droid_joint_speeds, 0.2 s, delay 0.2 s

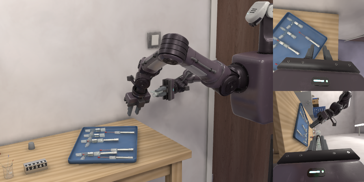R joints 71 -3 -69 45 -48 54 127, 524 242 171, -34 94 0, 0 0 100, 15. L joints 17 123 -29 124 -37 6 -59, 453 429 121, 51 -2 -86, -2 -100 1, 30. Torso joints 640. Camera -916 1177 633, 84 -47 -25, -50 -87 -3

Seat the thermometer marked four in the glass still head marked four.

[-0.01, 0.01, 0.01, 0.02, 0.00, -0.01, 0.00, 1.00, -1.04, -0.24, 1.09, -0.10, -0.70, -0.59, 1.28, 0.72, 0.000]
